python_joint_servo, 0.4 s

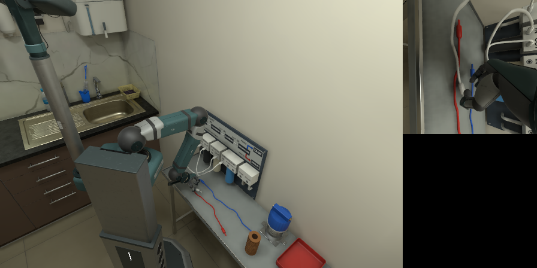R joints 42 84 127 -75 -48, 297 -236 827, -10 -52 -85, 99 -10 -6, 12, tips 17 28 107, 17 66 108, 6 43 74. Torso joints 859. Base. Camera -619 -429 1933, 79 15 -59, 21 -98 3
arm.servo_j([0.739, 1.460, 2.211, -1.309, -0.844])
arm.gripper.move(0.012)
arm.move_thumb(0.017, 0.028, 0.107)
arm.move_index(0.017, 0.066, 0.108)
arm.move_middle(0.006, 0.043, 0.074)
torso.move(0.859)
base.move(0.000, 0.000, 0.000)

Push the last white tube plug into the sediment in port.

arm.servo_j([0.742, 1.485, 2.191, -1.330, -0.865])
arm.move_index(0.017, 0.066, 0.107)
